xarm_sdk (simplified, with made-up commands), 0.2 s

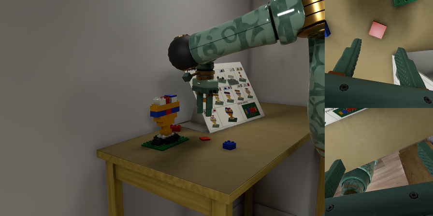R 543 -361 1188, 0 0 -100, 0 -100 0, 110. L 510 136 907, 0 1 -100, 97 -24 0, 52. Base. Camera -269 876 1134, 80 -57 -19, -58 -81 -2
right.set_servo_cartesian([543.4, -361.3, 1188.0, -180.0, 0.1, 0.0])
right.set_gripper_position(850)
left.set_servo_cartesian([510.0, 135.9, 906.8, 179.9, -0.8, 76.3])
left.set_gripper_position(399)
base.move(0.0, 0.0, 0.0)

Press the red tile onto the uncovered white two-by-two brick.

right.set_servo_cartesian([543.2, -361.4, 1188.0, -180.0, 0.0, 0.0])
left.set_servo_cartesian([508.7, 134.5, 876.3, 179.9, -0.8, 71.8])
base.move(-0.1, 0.0, 0.0)
